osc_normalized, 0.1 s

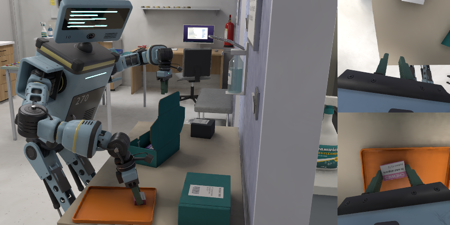R 591 -404 23, 26 16 -95, 55 -84 0, 59. L 335 400 214, -1 0 -100, 0 -100 0, 28. Base. Camera 1147 -1440 672, -38 88 -28, 92 39 1

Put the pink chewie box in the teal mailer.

[-0.005, 0.002, 0.175, 0.000, 0.000, 0.000, -0.04, 0.000, 0.000, 0.000, 0.000, 0.000, 0.000, 0.48, 0.000, 0.000, 0.000]
